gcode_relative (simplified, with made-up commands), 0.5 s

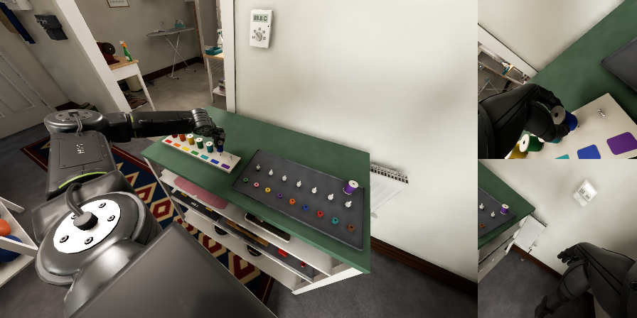R 375 -427 283, 0 0 -100, 100 0 0, 81, tips 13 -10 103, 18 89 104, 3 90 105, -11 90 102, -24 88 86. L 496 458 86, 0 0 -100, -94 -34 0, 23, tips 13 -21 104, 20 -57 105, 5 -56 105, -8 -36 47, -18 -35 43. Base. Head 38 46. Camera 116 50 558, 55 43 -72, 61 -79 0

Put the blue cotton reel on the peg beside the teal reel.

T2 G91 G1 X-0.2 Y-0.1 Z-23.9 A0.0 B0.0 C0.0 S8.5
